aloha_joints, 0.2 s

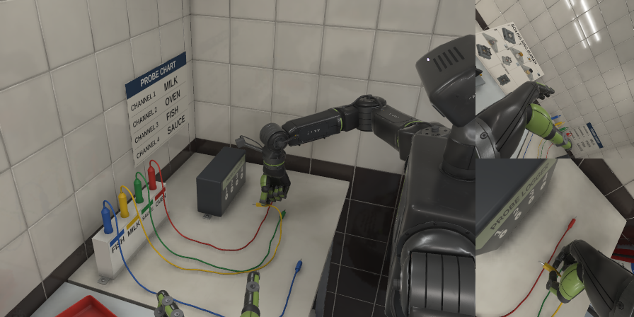R joints 76 61 -86 103 -100 87 -46, 446 -288 49, 0 55 -83, -4 -83 -55, 1, tips 19 33 107, 19 53 109, 7 44 65, -10 43 58, -22 41 53. L joints -9 33 68 137 96 -68 83, 325 366 378, 56 -82 13, -83 -55 11, 96, tips 15 12 123, 21 -106 124, 4 -106 125, -13 -107 122, -28 -104 102. Torso joints 435. Base. Camera 147 741 797, 31 -82 -48, -94 -35 1
[-0.159, 0.573, 1.195, 2.393, 1.667, -1.192, 1.457, 1.00, 0.015, 0.012, 0.123, 0.021, -0.106, 0.124, 0.004, -0.106, 0.125, -0.013, -0.107, 0.122, -0.028, -0.104, 0.102, 1.335, 1.072, -1.503, 1.799, -1.739, 1.519, -0.809, 0.01, 0.019, 0.033, 0.107, 0.019, 0.053, 0.109, 0.007, 0.044, 0.065, -0.010, 0.043, 0.058, -0.022, 0.041, 0.053, 0.435, 0.000, 0.000, 0.000]

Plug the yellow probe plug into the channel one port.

[-0.159, 0.572, 1.195, 2.393, 1.668, -1.192, 1.457, 1.00, 0.015, 0.012, 0.123, 0.021, -0.106, 0.124, 0.004, -0.106, 0.125, -0.013, -0.107, 0.122, -0.028, -0.104, 0.102, 1.329, 1.083, -1.499, 1.793, -1.747, 1.489, -0.869, 0.00, 0.020, 0.051, 0.095, 0.023, 0.034, 0.094, 0.007, 0.045, 0.064, -0.010, 0.043, 0.058, -0.022, 0.041, 0.053, 0.435, 0.000, 0.000, 0.000]
